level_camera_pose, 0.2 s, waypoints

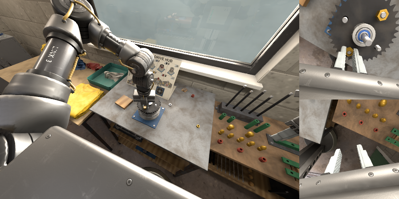R 477 356 136, 0 100 0, 98 0 18, 39. L -27 475 356, 0 100 0, 100 0 -5, 16. Base. Head 22 49. Camera 606, 0 75 66, 100 0 0
R619589284500600500598500518039 L493619339500600500600500495016 B500500500 E500500

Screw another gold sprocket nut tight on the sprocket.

L493619339500600500598500478031
